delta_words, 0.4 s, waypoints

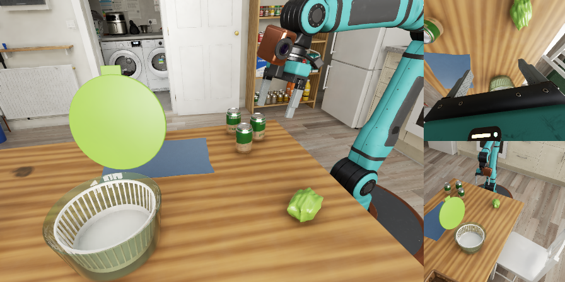R 161 241 595, -25 95 -17, 47 -3 -88, 100. Camera 518, -2 50 87, 100 3 0

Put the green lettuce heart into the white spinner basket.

R right 67 down 95 near 43 tipnear 4 ccw 8 tipleft 8 close 3
